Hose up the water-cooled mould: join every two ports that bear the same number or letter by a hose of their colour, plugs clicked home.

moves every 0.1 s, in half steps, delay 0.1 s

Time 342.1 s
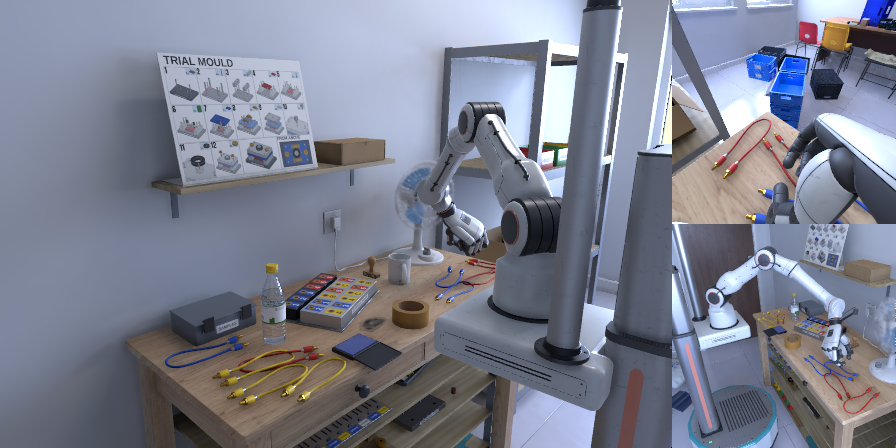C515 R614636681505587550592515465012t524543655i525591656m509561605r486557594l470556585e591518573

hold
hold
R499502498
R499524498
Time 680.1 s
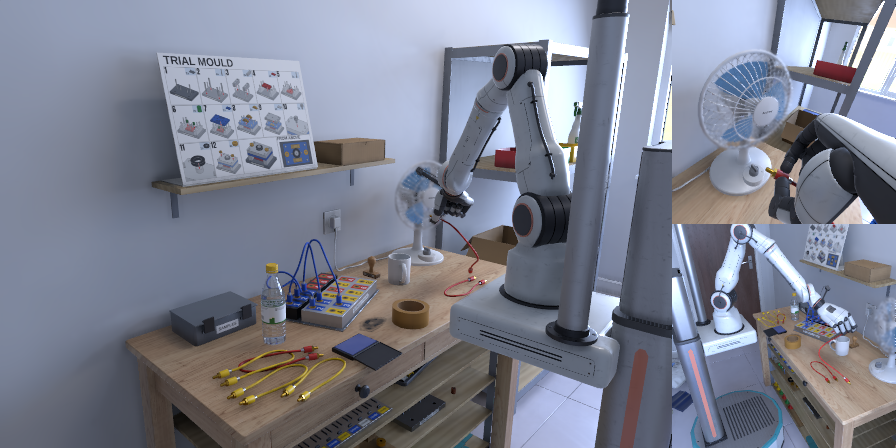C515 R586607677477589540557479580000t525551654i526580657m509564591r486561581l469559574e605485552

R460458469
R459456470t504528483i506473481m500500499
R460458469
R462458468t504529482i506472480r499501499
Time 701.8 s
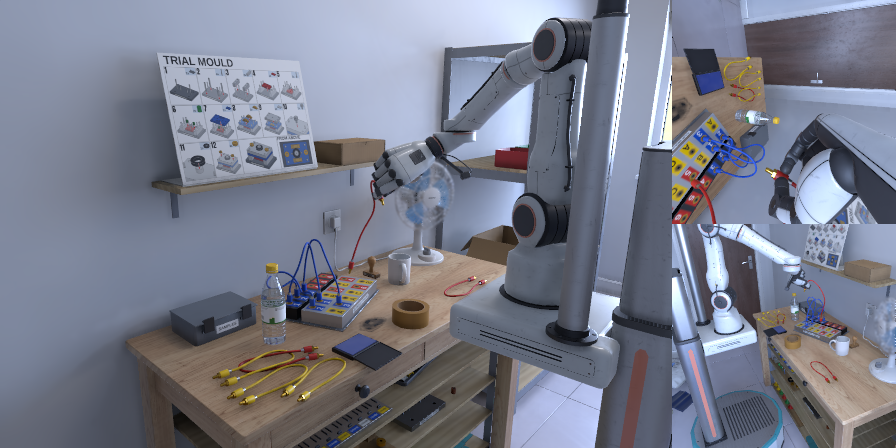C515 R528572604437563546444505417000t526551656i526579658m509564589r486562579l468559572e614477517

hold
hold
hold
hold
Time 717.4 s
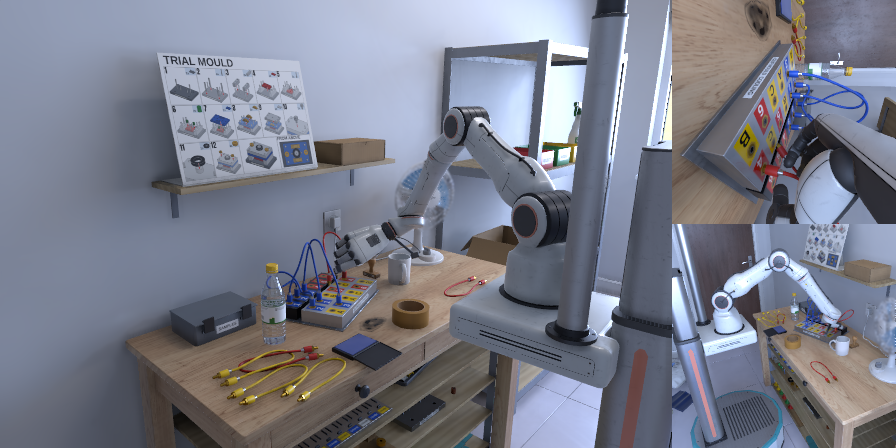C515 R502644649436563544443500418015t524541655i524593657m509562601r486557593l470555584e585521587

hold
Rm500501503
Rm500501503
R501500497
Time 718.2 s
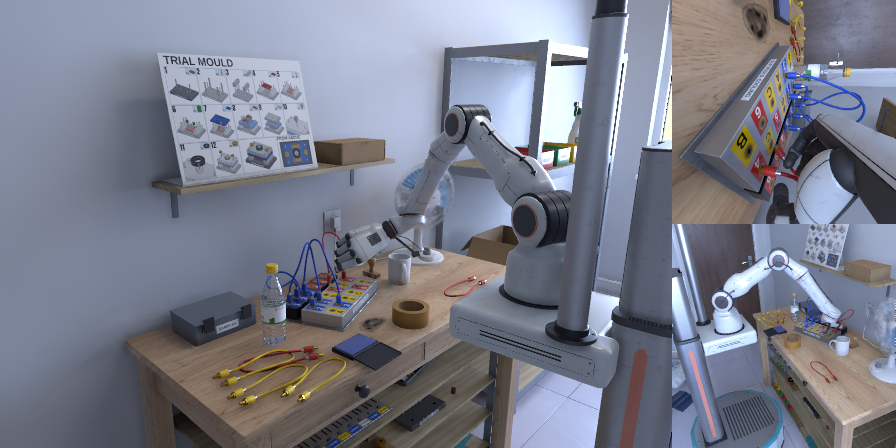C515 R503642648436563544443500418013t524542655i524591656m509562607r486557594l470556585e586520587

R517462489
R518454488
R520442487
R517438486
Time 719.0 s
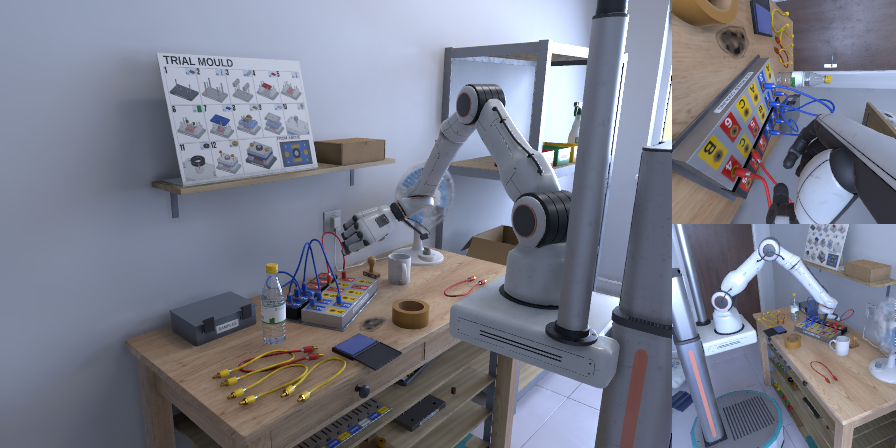C515 R508627645436563544443500418013t524542655i524591656m509562606r486557594l470556585e591507579

R517486506492512498500
R535476515484522493500
R543476520481528490500
R541488521480528488500
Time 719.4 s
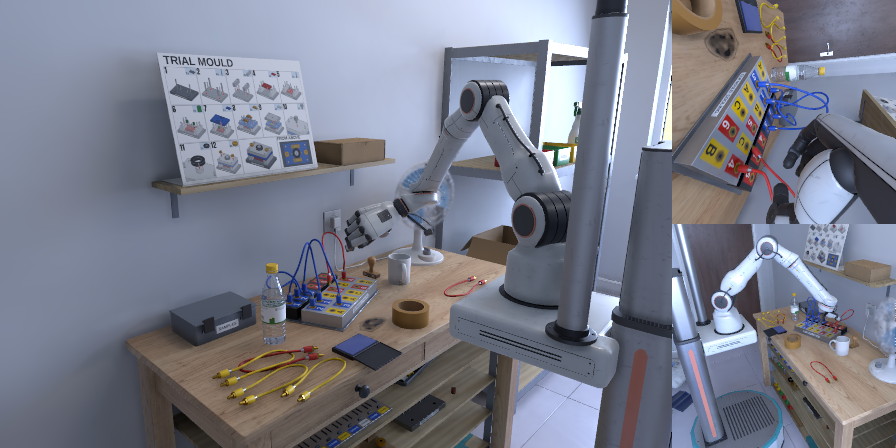C515 R514624647444569546434496425013t524542655i524591656m509562606r486557594l470556585e593505577

R538494520480528488500
R541496521480530488500
R543496520483530489500
R541496521483528489500
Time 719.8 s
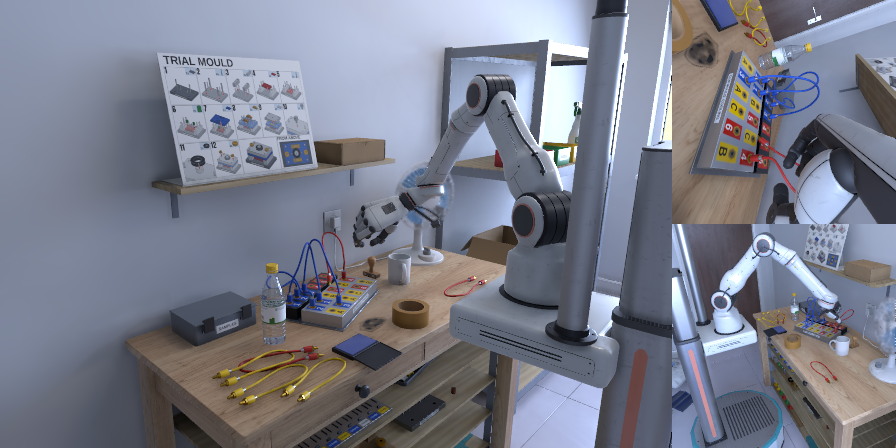C515 R523624652460580545419492442013t524542655i524591656m509562606r486557594l470556585e596501574

R539496522480528488500
R539496522480530488500
R541498521483530489500
R543498520483528489500
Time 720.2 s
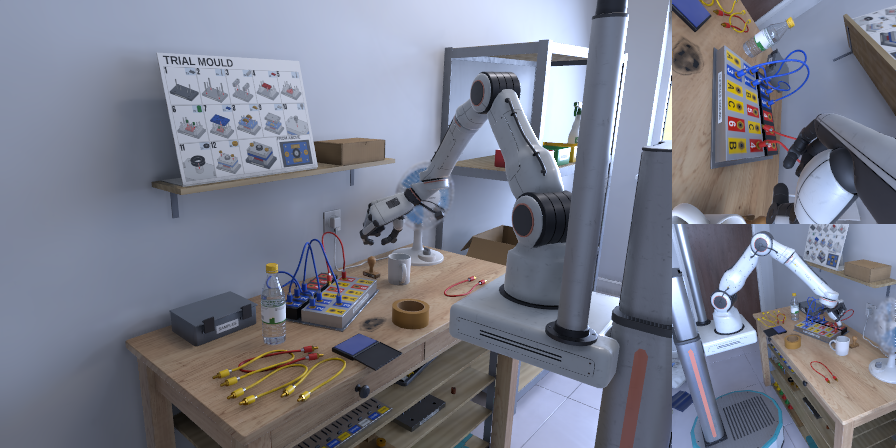C515 R533624657477589538408492463013t524542655i524591656m509562606r486557594l470556585e598500573

R540496519483528489500
R541496521482528487500
R541498521480528488500
R537498518483528489500
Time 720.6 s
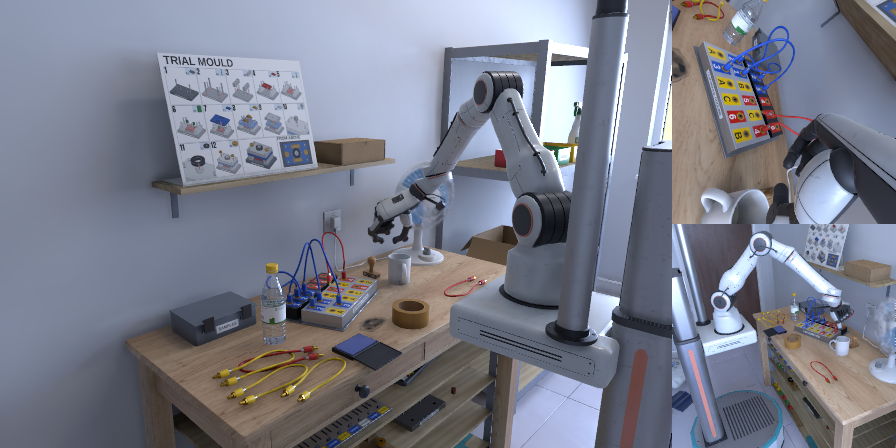C515 R543624661492596528401497484013t524542655i524591656m509562606r486557594l470556585e600500573

R524498510490518494500
hold
hold
hold
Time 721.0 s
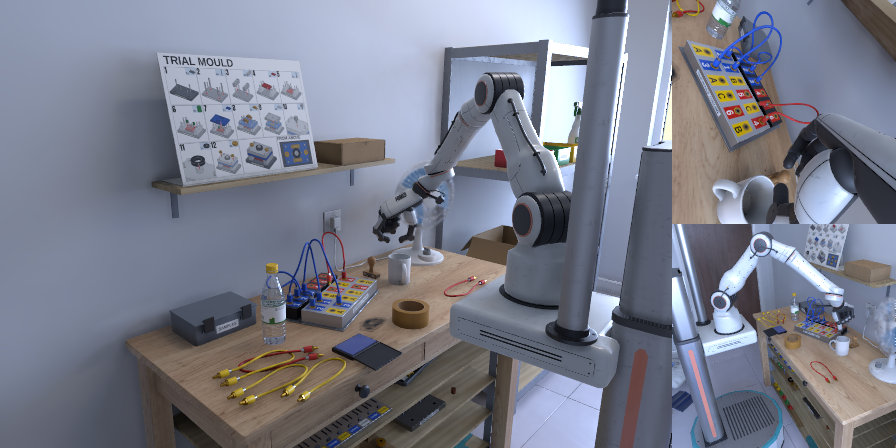C515 R548625663498598522400499495013t524542655i524591656m509562606r486557594l470556585e601500574

hold
hold
R500498496
hold
hold
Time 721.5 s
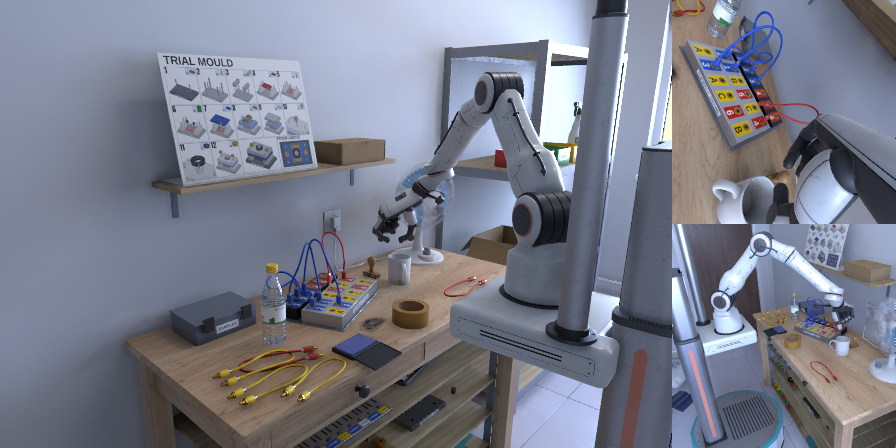C515 R547625663498598522400500495013t524542655i524591656m509562606r486557594l470556585e601500574

hold
B500504500
B501514500
B502529500
B502543499
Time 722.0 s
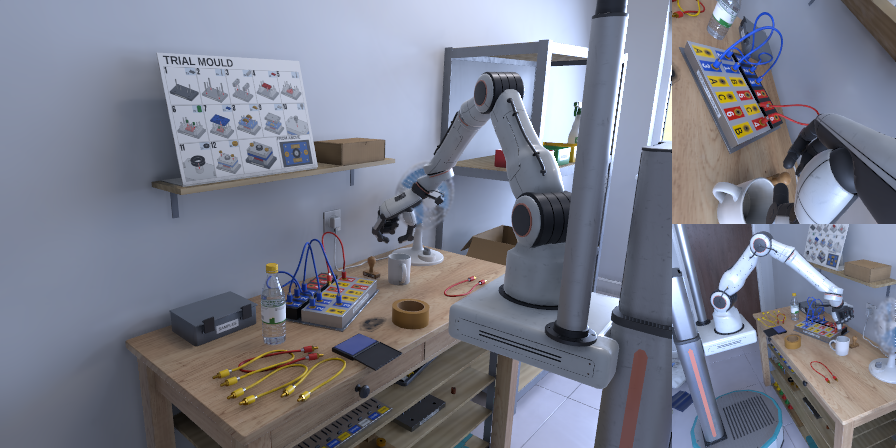C515 R546625662498598522400499495013t524542655i524591656m509562606r486557594l470556585e599500572

B503553499
B503557499
B503557500
B503552500
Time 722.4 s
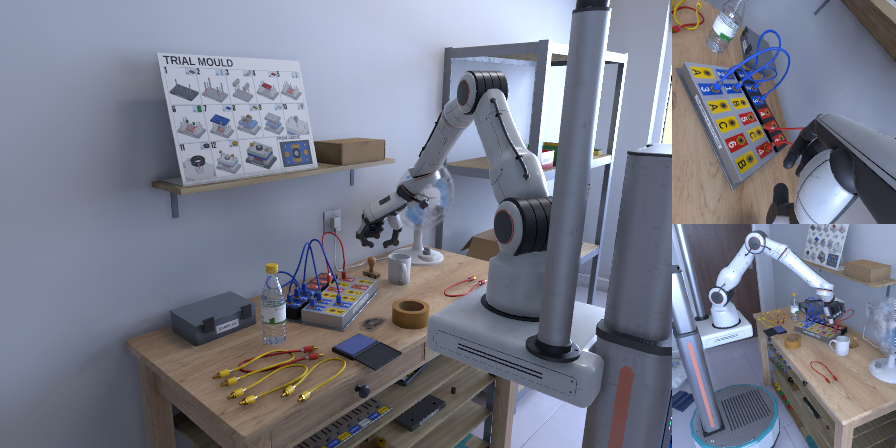C515 R531625646498598522400499495013t524542655i524591656m509562606r486557594l470556585e584500557

B502543499
B502532499
R504498498500500500500 B501517500
hold
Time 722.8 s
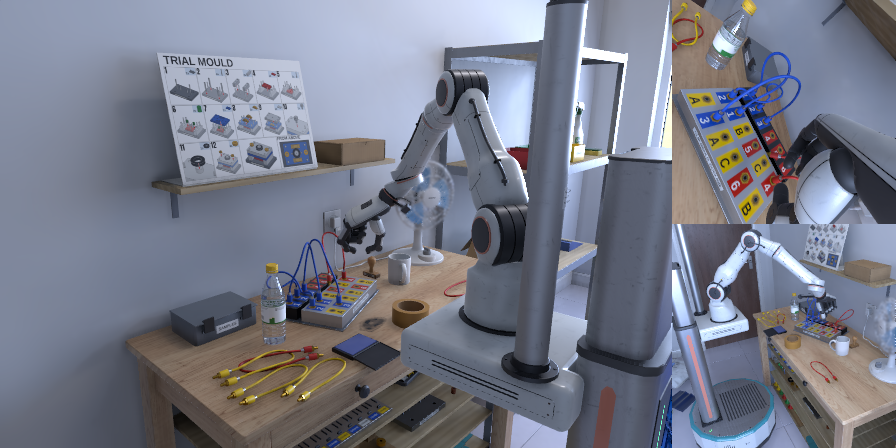C515 R517625632499597522400500495013t524542655i524591656m509562606r486557594l470556585e570500543

hold
R503498501
hold
hold
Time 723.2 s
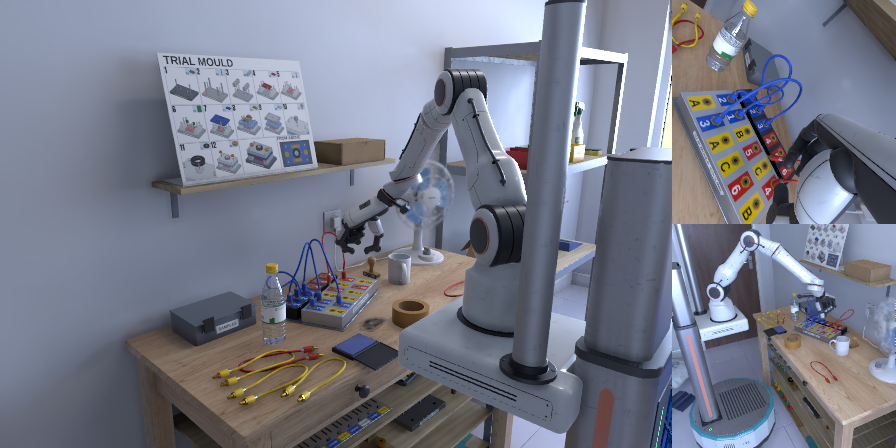C515 R517625631499597522400500495013t524542655i524591656m509562606r486557594l470556585e569500542

hold
hold
R465498510
R429498525
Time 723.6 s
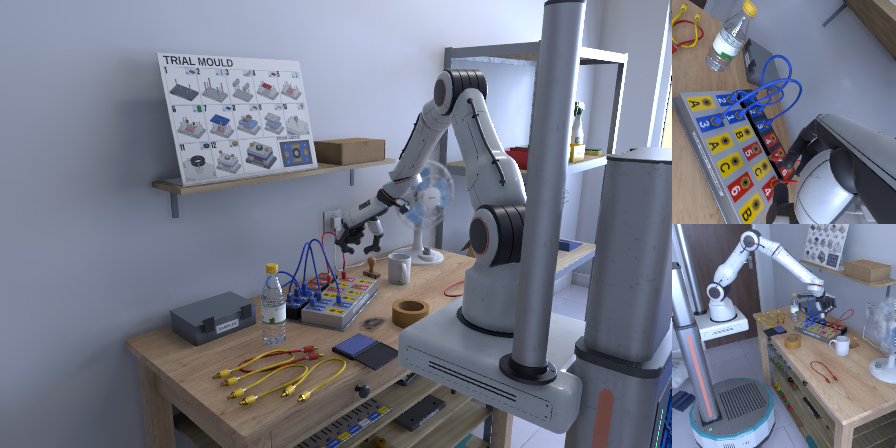C515 R516625632499598522400500496013t524542655i524591656m509562606r486557594l470556585e569500542

R410500531
R410502531
R428518523501498502500
R451534515
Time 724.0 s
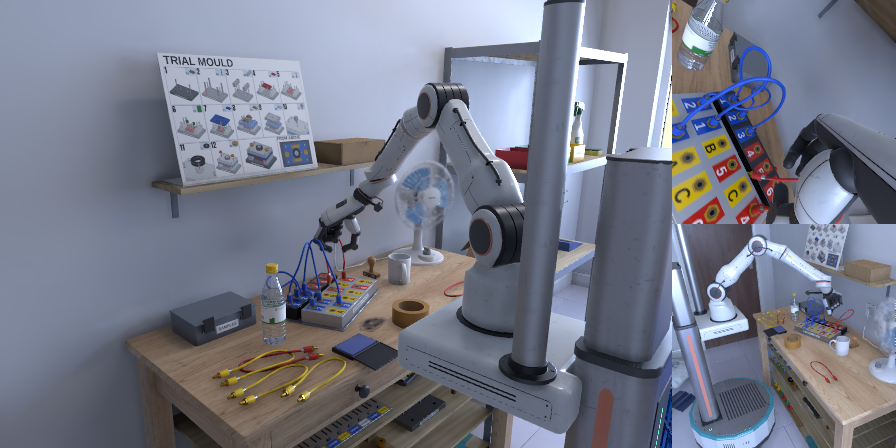C515 R497626639500598521400501495013t524542655i524591656m509562606r486557594l470556585e561507547

R475542509
R489536504
R496520500
hold
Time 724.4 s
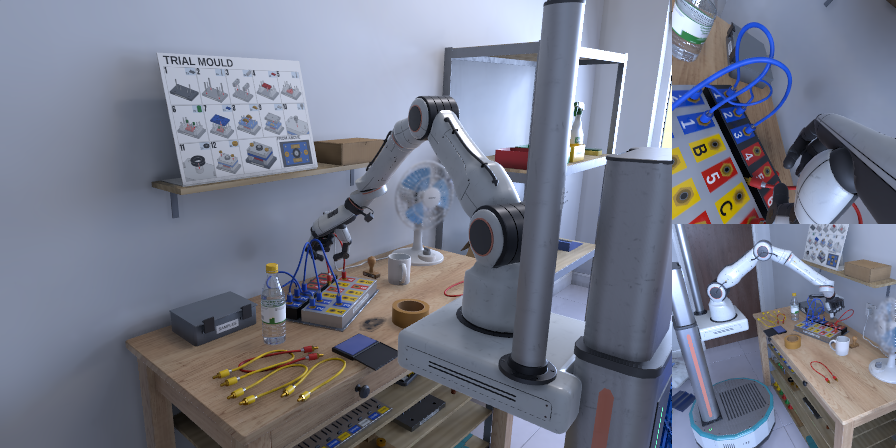C515 R492634641499598521400500495013t524542655i524591656m509562606r486557594l470556585e557514552

hold
hold
hold
R502498499
R503498501
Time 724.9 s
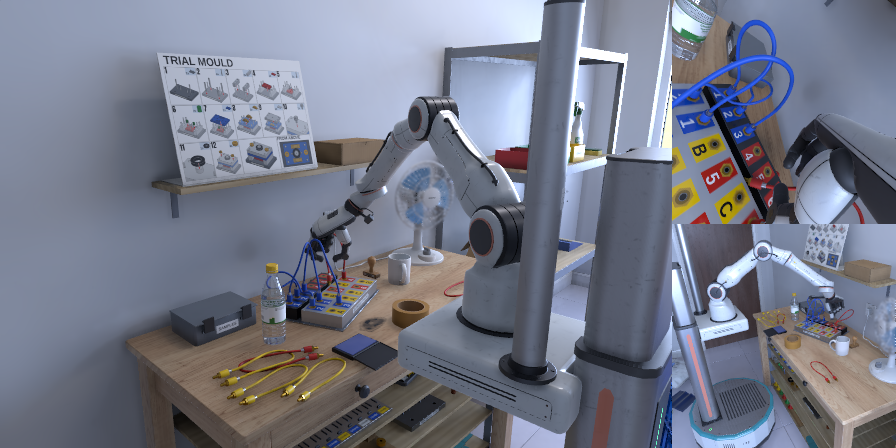C515 R491634641498598522400500495013t524542655i524591656m509562606r486557594l470556585e557514552

hold
hold
hold
R503514496
R504532495
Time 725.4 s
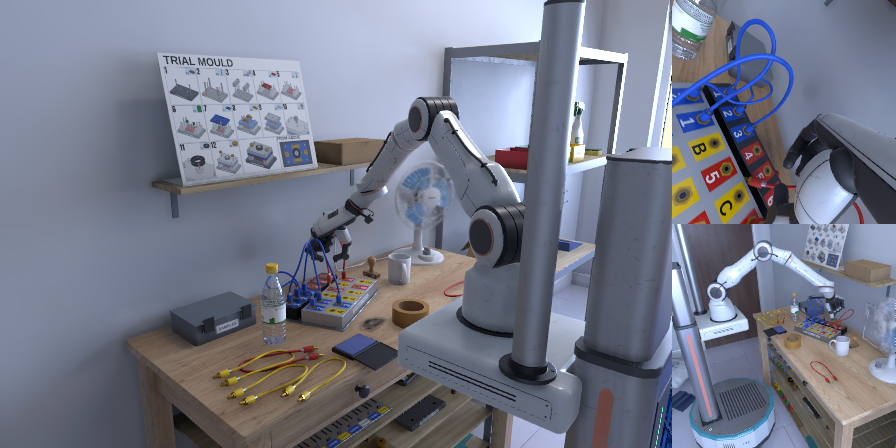C515 R492635641498598522400500495013t524542655i524591656m509562606r486557594l470556585e557515552

R504542495
R503540496502500499500
R504536498
R504530498
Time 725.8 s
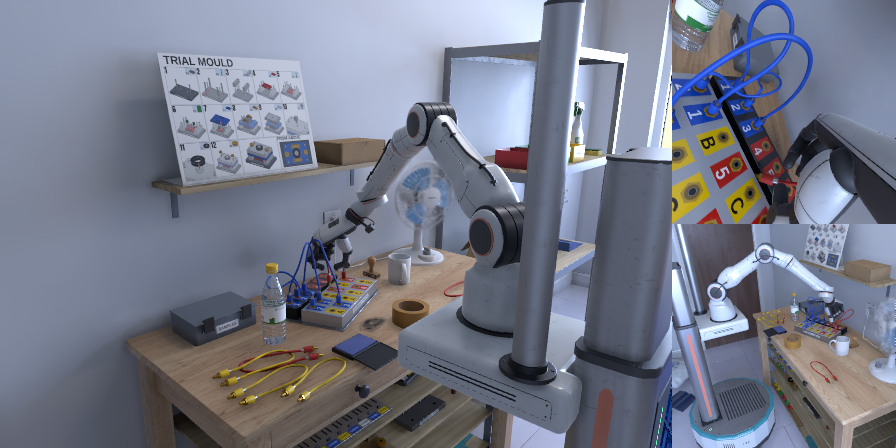C515 R492643640499598522400500495013t524542655i524591656m509562606r486557594l470556585e556518555

R502524499
R500520500
R500516500
R502512499
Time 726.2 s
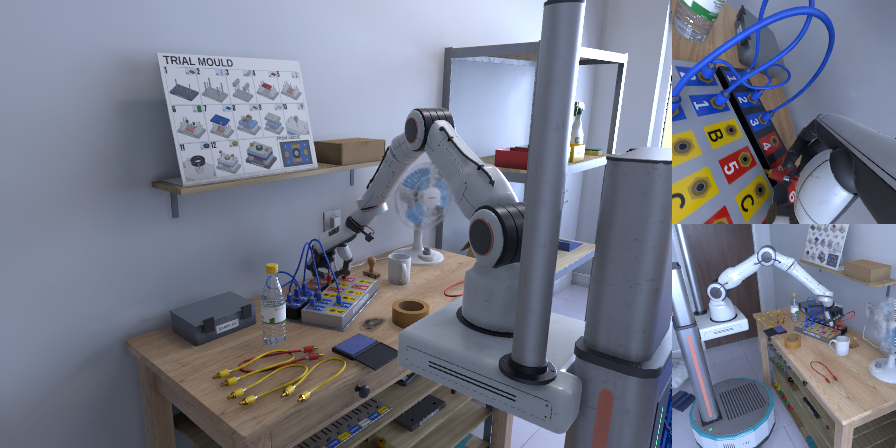C515 R492650641499598522400500495013t524542655i524591656m509562606r486557594l470556585e555522557

R502504499
R502500499
hold
hold
R500500500492502502500t500505500i500495500
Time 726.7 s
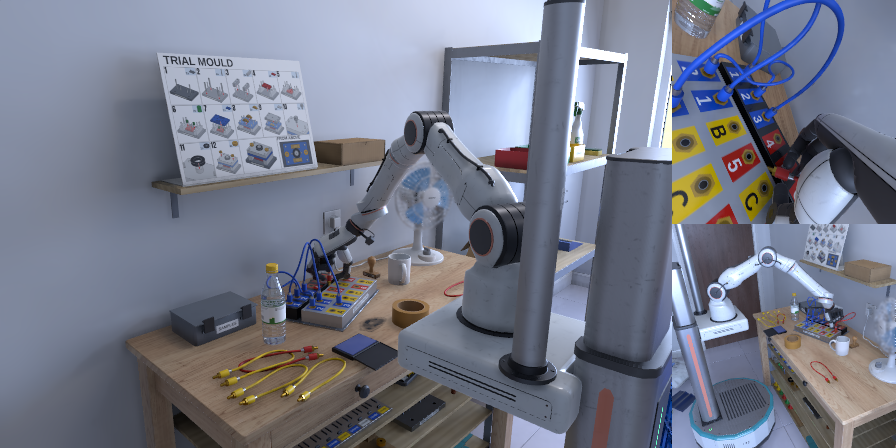C515 R493651641499597522400500495013t524542655i524591656m509562606r486557594l470556585e555523557

R499500503488502502500
R501500502491500500500i501495500
R502498499496500500500t500502500i501495500
Rt500502500i501495500
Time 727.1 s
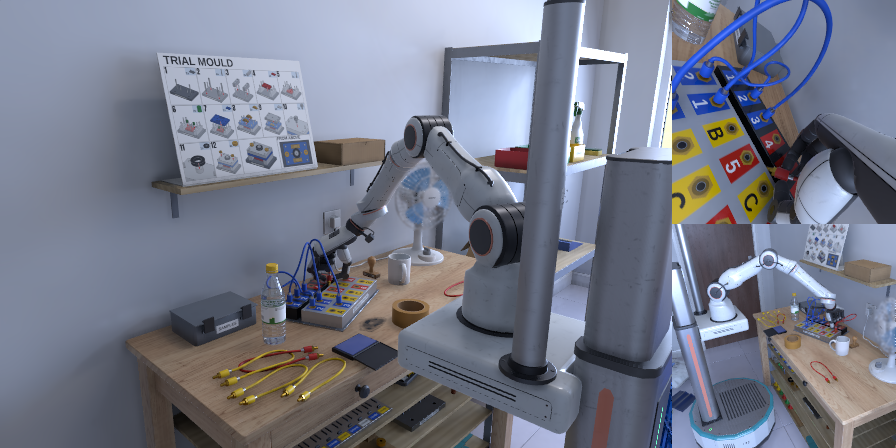C515 R492651641499599516400499495006t524547655i525586657m509562606r486557594l470556585e555526559

Rt500503500i500495500
Rt500504500i500501500
Rt500499499i500499499
Rt501503497i501494497m500500498r500500498l501500498
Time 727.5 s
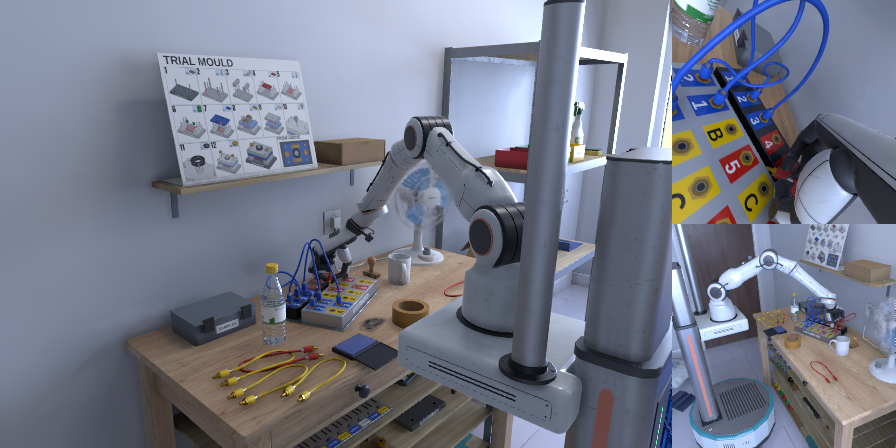C515 R493651641498599515400499496002t524549655i525583657m509562606r486557594l470556585e555526559

Rt501508496i502489495m500499495r500500496l501500496
Rt501512495i502487494r500500496
Rm500500495r500500496l501501496
Rm500500495r500500496l501501496
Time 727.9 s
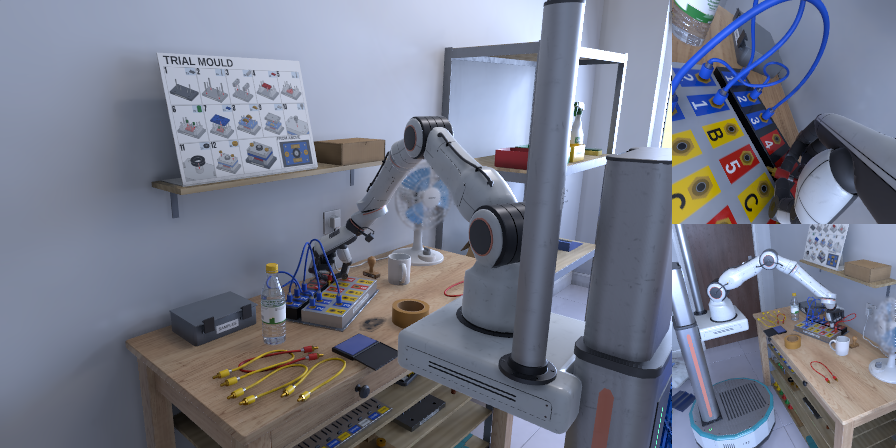C515 R493651641498599515400499496000t525550654i526581656m509561602r486557590l470556582e555526559

Rr500500496
Rm500500496r500501496l500501497
Rm500500496r500501496l500501497
hold
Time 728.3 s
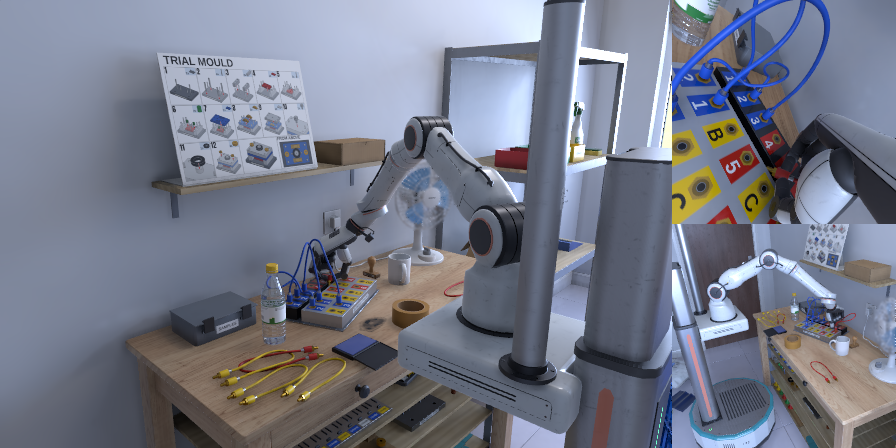C515 R493651641498599515400499496000t524550654i526581656m509561596r486557586l470557577e555526559

R501492497t503519491i504481490m500501497r499501497l500501497
R504480495502498499500t504528485i506473483r499502498
R509472488504490498500t504530483i506472481m500501497r499502498l500501498
R518470474505480497500i506471481m500501497r500502498
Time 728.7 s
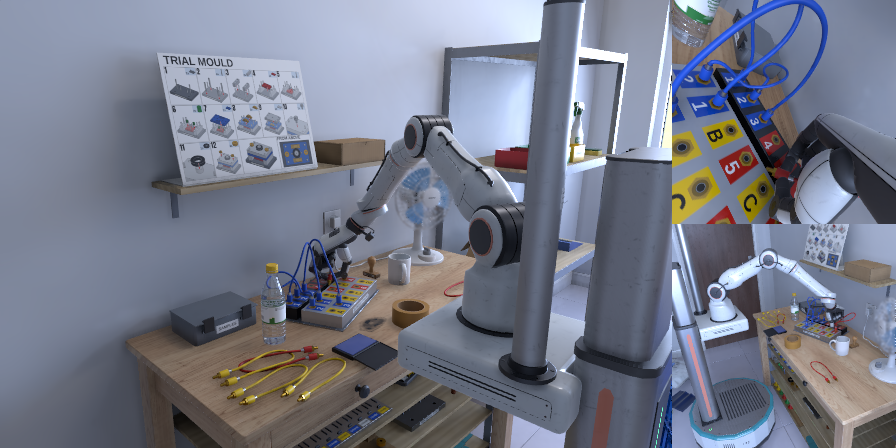C515 R493650641499599516400499495000t525551653i526581656m509562592r486558582l469558574e556525559

R526474465507472496500t505529484m500501498r500502498
R533476464507468496500m500501499
R534476470511468499500
R531472481513468502500
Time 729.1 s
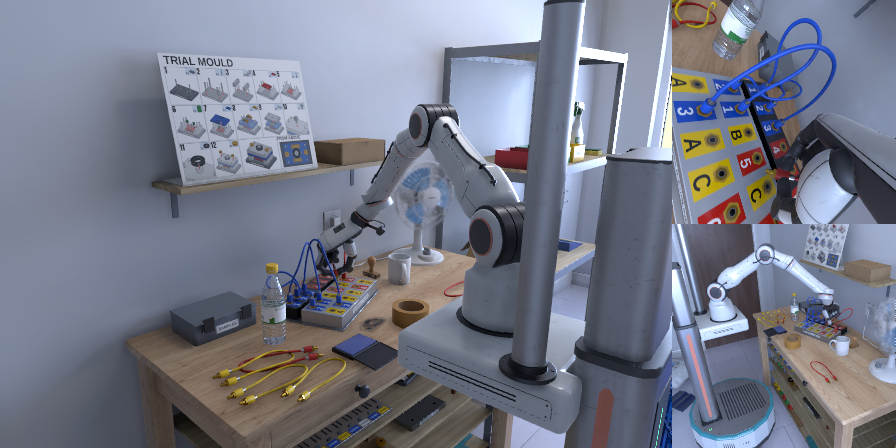C515 R498644635497598521403502476000t523551653i527580656m509564589r486561580l469559573e558518555

R526470493515470506500
R519472506516472507500
R512476509517472511500
R508482514517472514500
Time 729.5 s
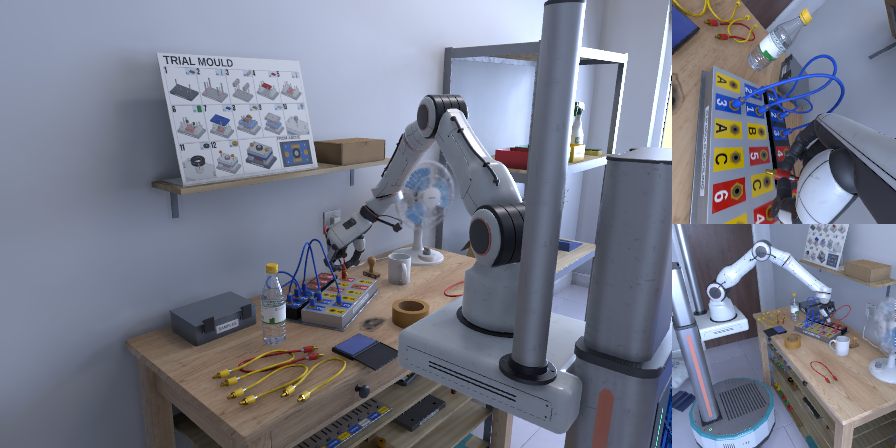C515 R503638634487594531411503455000t523551653i527580656m509564589r486561580l469559573e562513553

R502486517517474514500
R497488520516474516500
R493492520514474517500
R487494523513474520500
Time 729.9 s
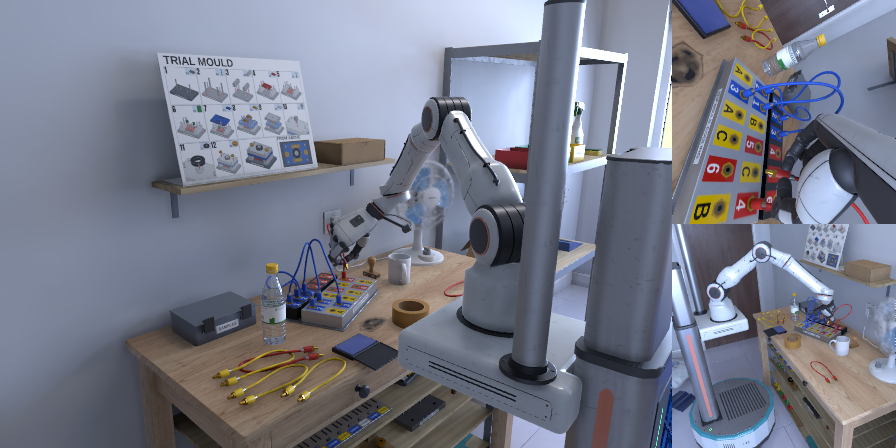C515 R502634638470587539422500438000t522551653i527580656m509564589r486561580l469559573e565515556

R478498521513476520500
R471500525514476522500
R466500521513476523500
R464502518512476521500
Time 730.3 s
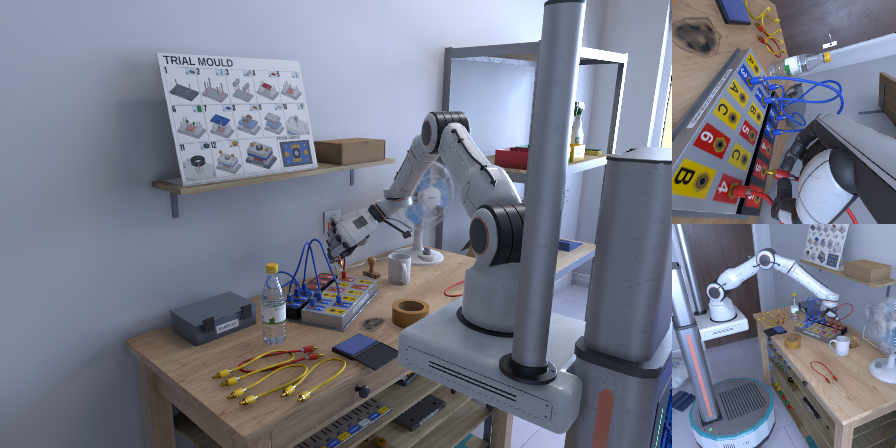C515 R496634643449577539436497423000t522551653i527580656m509564589r486561580l469559573e566525562

R460504511512474518500
R454508500514472517500
R454510487512470514500
R455512472512468509500
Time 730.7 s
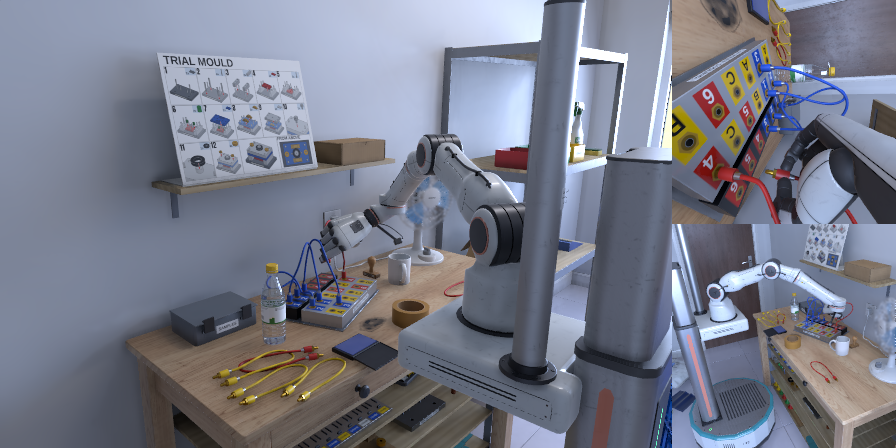C515 R487634646432565533453496412000t522551653i527580656m509564589r486561580l469559573e563539567

R456516462510468506500
R461518458508468502500
R470516462508470502500
R478516464507474501500
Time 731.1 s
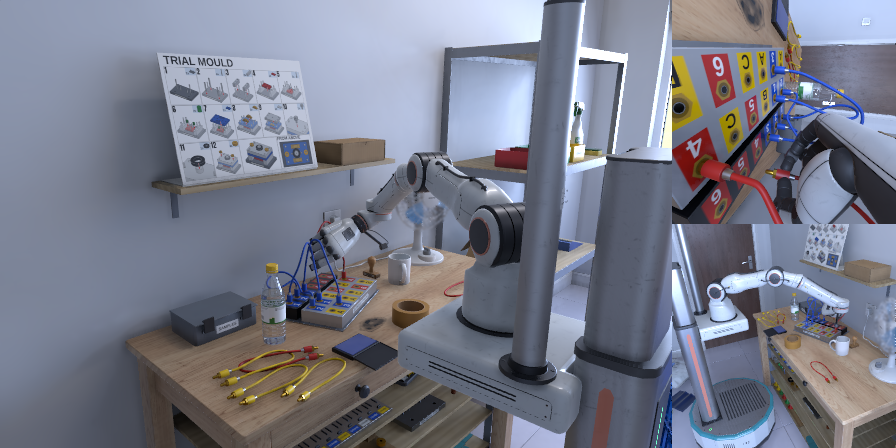C515 R477638638422559520476501403000t522551653i527580656m509564589r486561580l469559573e558550569

R485518472506482499500
R489518481504488500500
R496512489502492499500
R499504494
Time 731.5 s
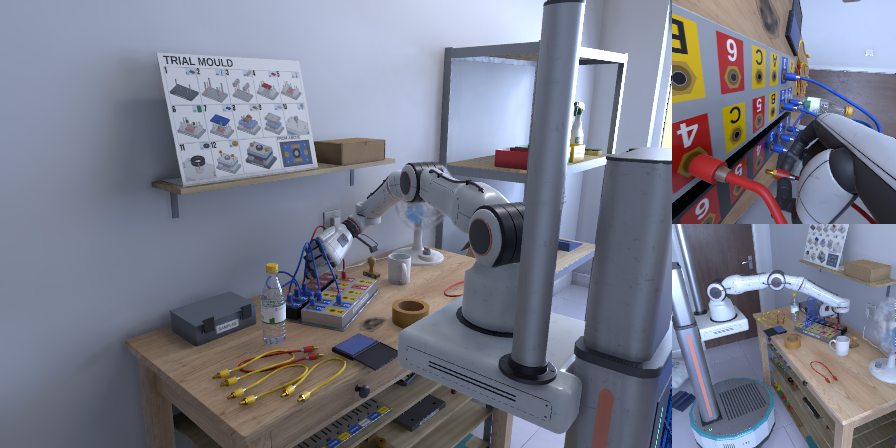C515 R473642632420559510492506401000t522551653i527580656m509564589r486561580l469559573e554556569

hold
hold
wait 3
R498496496
hold
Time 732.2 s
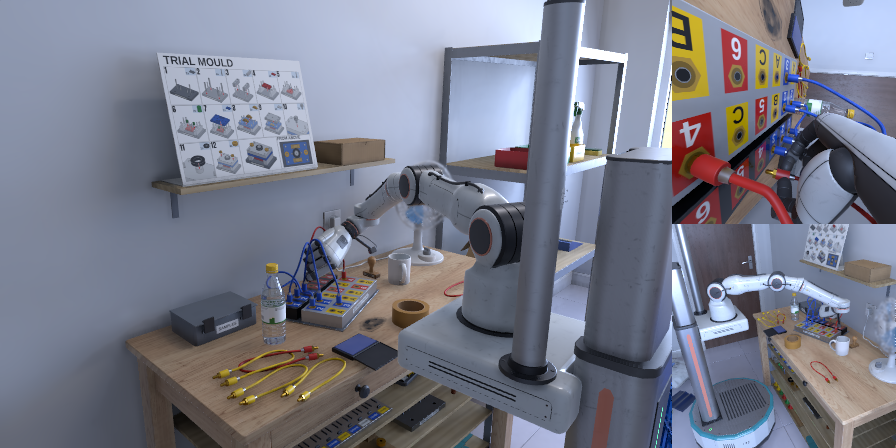C515 R473643631420559509493506400000t522551653i527580656m509564589r486561580l469559573e554557569

hold
hold
R504504498489502501500
R507508496480504502500
R507512496485502501500
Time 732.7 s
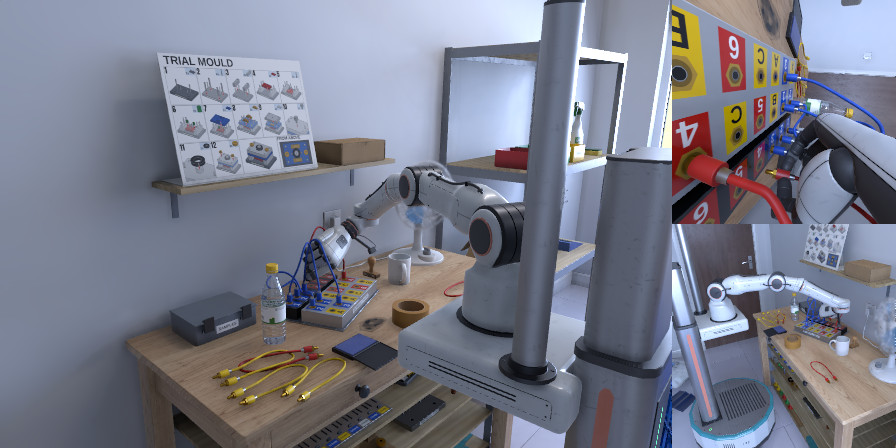C515 R472643631420559508492503400000t522551653i527580656m509564589r486561580l469559573e554559569

R504510498
R503512496
R504512498
R507510501
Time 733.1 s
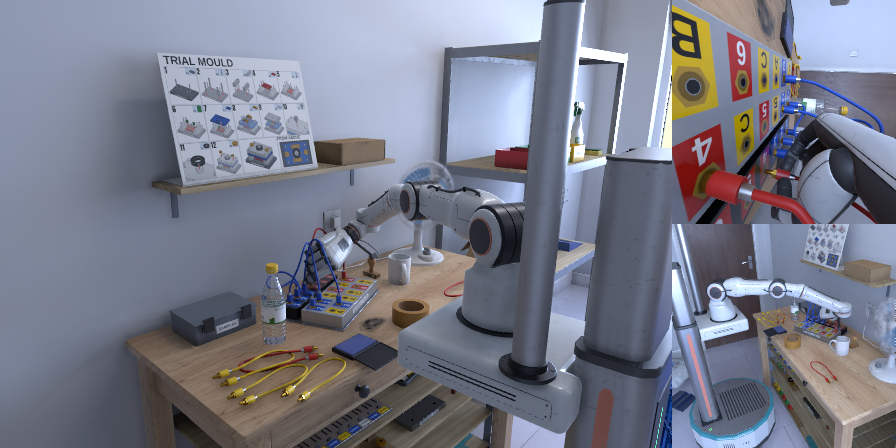C515 R473646631419559505492496400000t522551653i527580656m509564589r486561580l469559573e555567569

R513510502
hold
R507508501
hold
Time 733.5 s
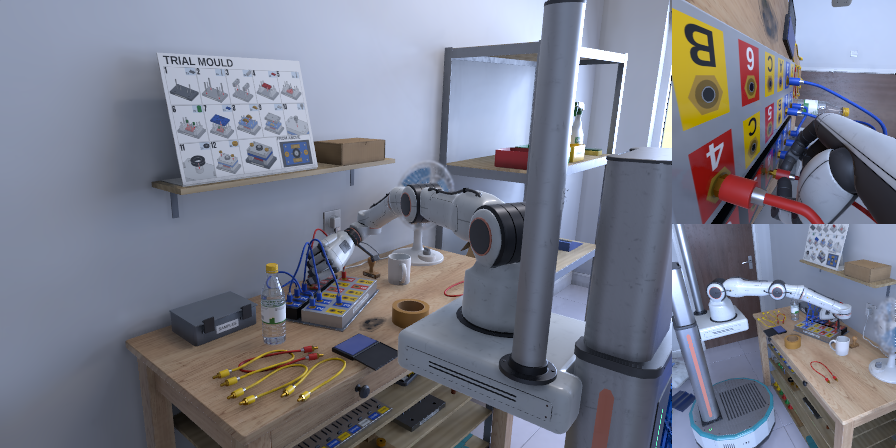C515 R474647631419559505491496400000t522552653i526581656m509564589r486561580l469559573e555569570

hold
R506504499500500500500
R507506501497500499500
R508512502
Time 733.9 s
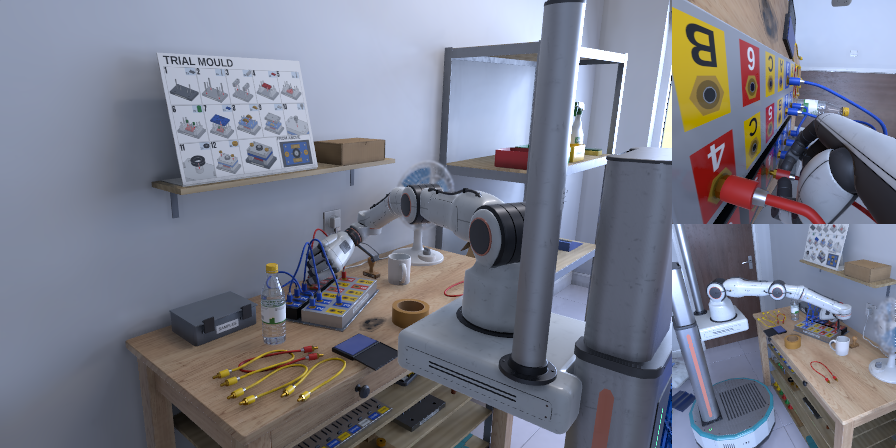C515 R475647631419559504491495401000t522552653i526581656m509564589r486561580l469559573e556571570

R508516502
R508520502
R511524503
R511530503
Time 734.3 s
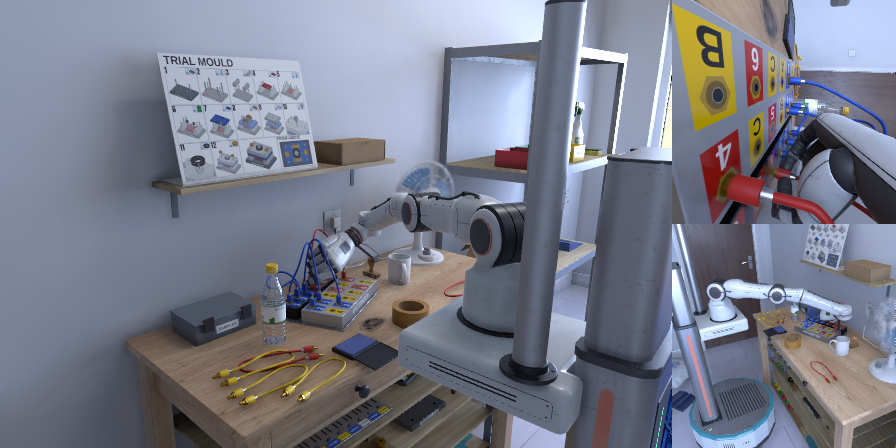C515 R475649632420559504491495401000t522552653i526581656m509564589r486561580l469559573e556575569

R506520503501500502500e507568492
R507520501e506554494
Re503530496
hold
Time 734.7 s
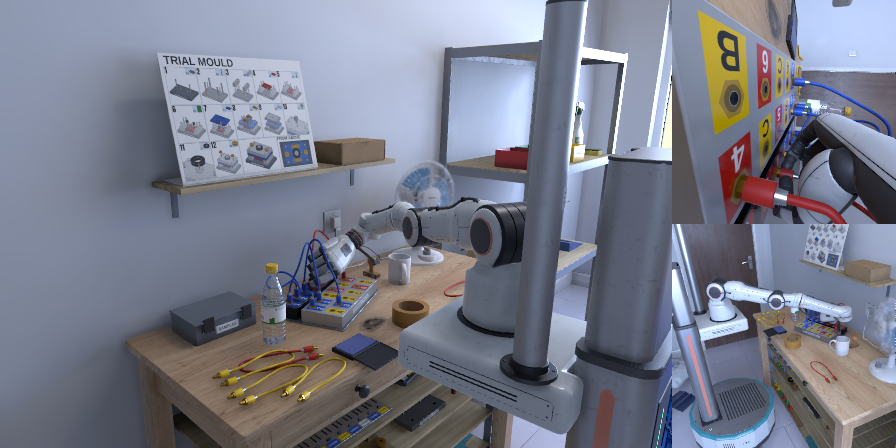C515 R475650632419559504491495401000t521555652i526584657m509564589r486561580l469559573e557585568

hold
R504508500t507525486e500486504
R502500499t506518491i505475487m500499504r500499502l501499502e498466508
R500500500t504502498i501491495m500499508r500499505l501499505e500478504
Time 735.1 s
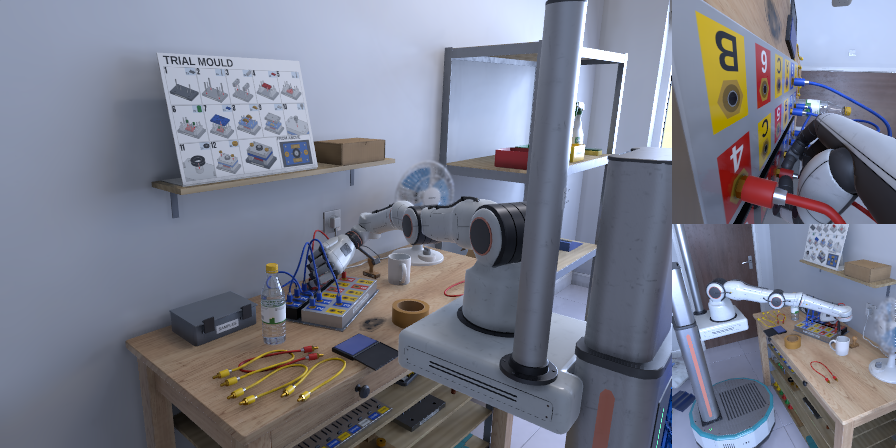C515 R475650632420559504491494401000t522555652i526584657m509564589r486561580l469559573e556583568

R502500499t503492502i500504500m500497512r500497512l501497510
Rt502490502i499505500m500497508l501498509
R502498499t501490502i499504500m500498506r500499507l500498507
R499488498503498501500t500496501i500502500m500500503r500500505l500500503
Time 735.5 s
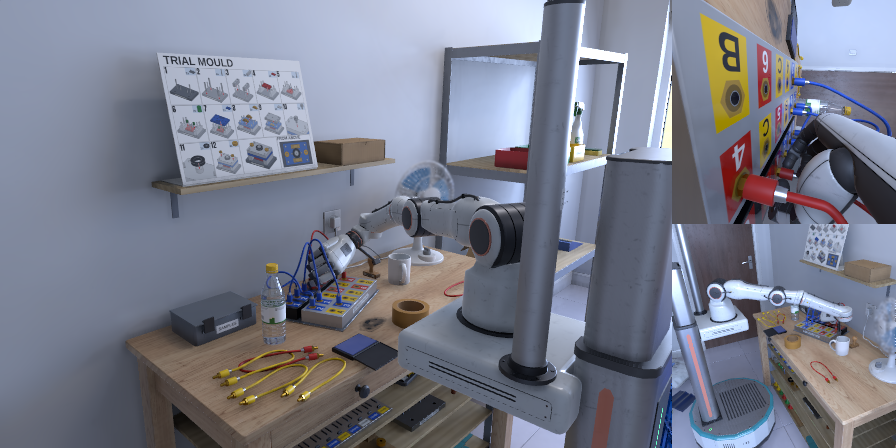C515 R476650633419559504491495401008t525545654i525589657m509560602r486557592l470556584e556579569

R496476497506500499500r500499504
R495470496508500498500t500501500i500499500m499501502
R496472493508500498500m499501502r499500502
Rm500501502
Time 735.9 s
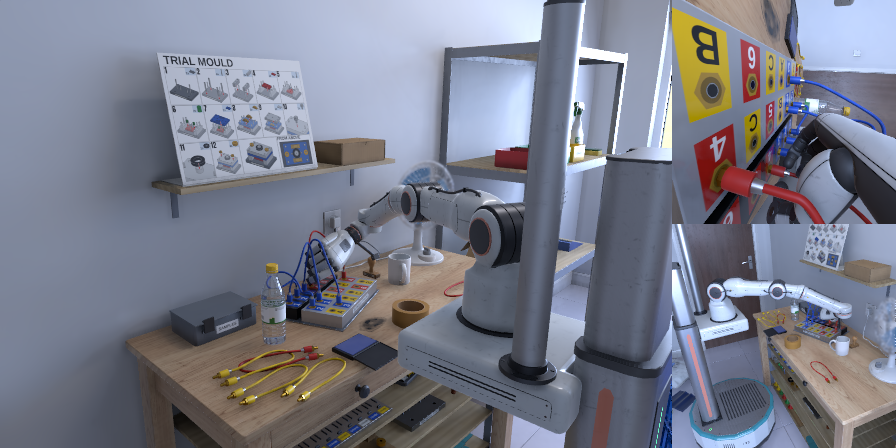C515 R475646632419559506491499400009t525544654i525590657m509560604r486556595l470556585e556568570

R501494497m500501501r500501500
hold
R501498497r500500499
Rr500500499
Rt499502500i500497500r500500499
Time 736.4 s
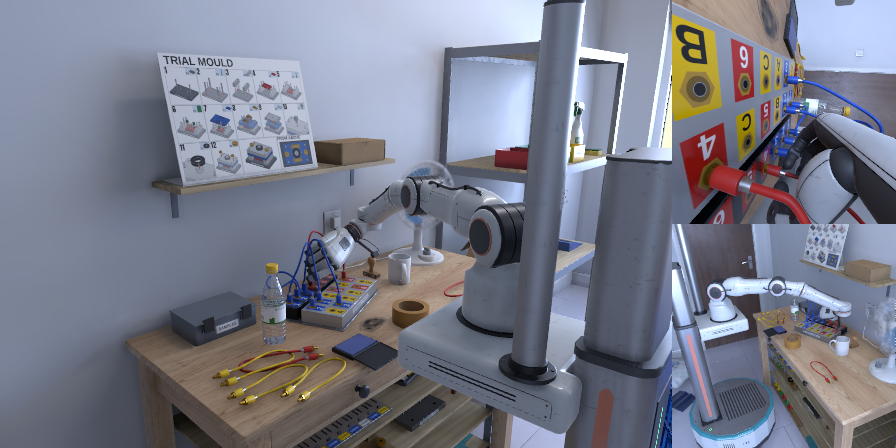C515 R474645632420559507491500400009t525544654i525589657m509561605r486557595l470556585e555564569

Rt500504500i501495500r500500499
R499500498t500504500i501495500
Rt500503500i500494500
Rt500503500i500495500
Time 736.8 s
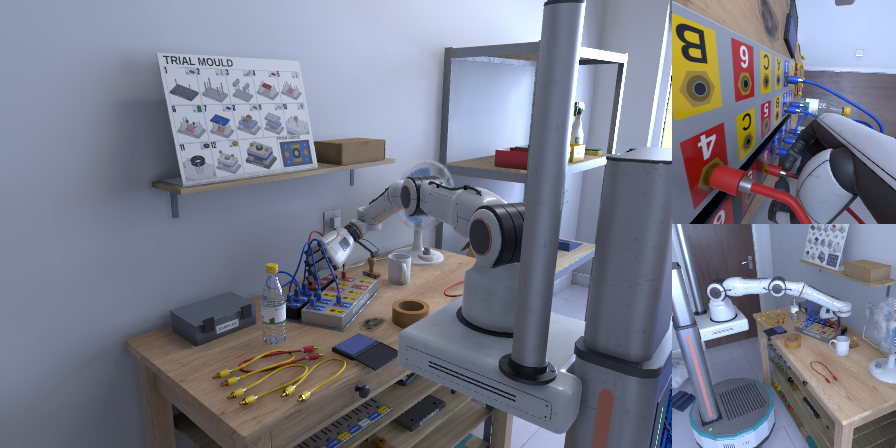C515 R474645632420559507491500400003t525548654i526585657m509561605r486557594l470556585e555564569

Ri500500499
Rt500503500
Rt500503500
Rt500504500
Rt500504500
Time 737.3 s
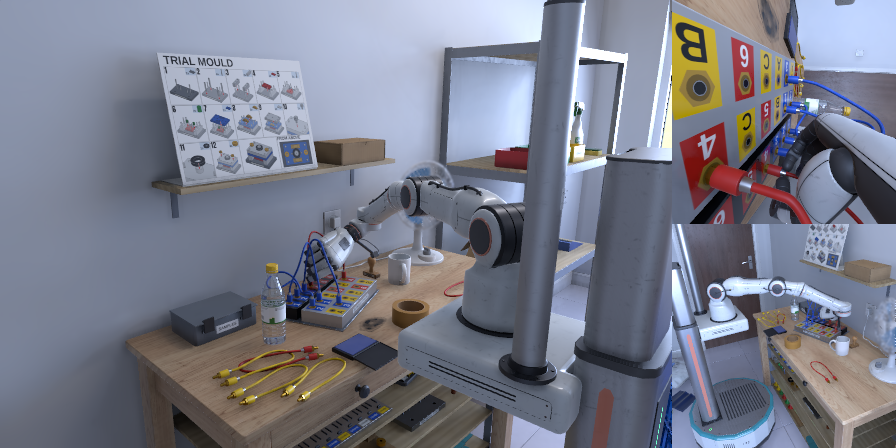C515 R474645632420559507491500400000t525552655i526584656m509562606r486557594l470556585e555564569

Rt500504500
Rt500499500
R501500497t501507496i501492497m500500498r500500498l501500498
R504506498t502513492i503485493m500499495r500500496l501500496
R506512499r500500496
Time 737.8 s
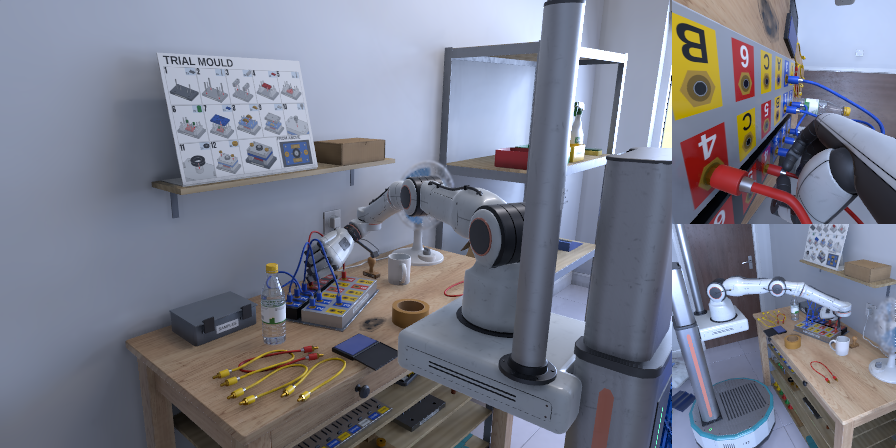C515 R474645632420559507491500400000t524555654i526583656m509562605r486557594l470556585e555564569

R507520501t503515492i503485492m500500495r500500496l501501496
R507526501t503518490i503482490m500500495r500500496l501501496
R509526500t504520489i504479489m500500496r500500496
Rt505523487i505476487m500500496r500501496l500501497
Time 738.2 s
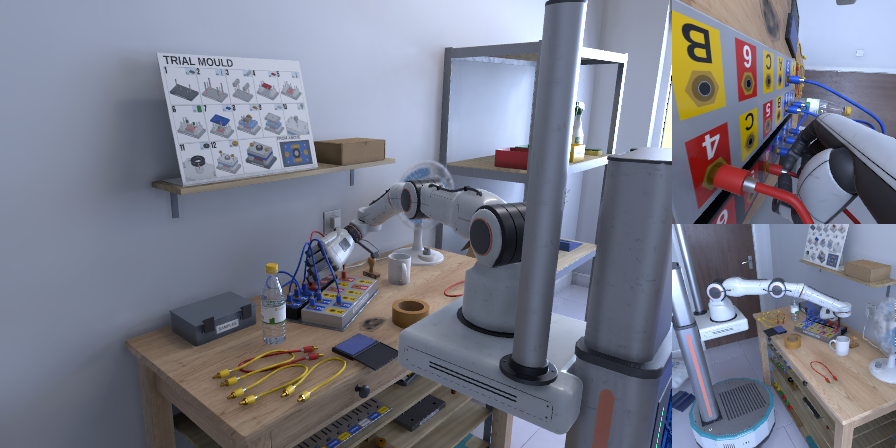C515 R474645632419559507491500400000t524558653i526583655m509561598r486557588l470557579e555567570

Rt506525484i506473484m500500496r500501496l500501497
Rt506526483i506472483m500500496r500501496l500501497
Rm500501496r500501496l500501497
Rr499501497l500501497
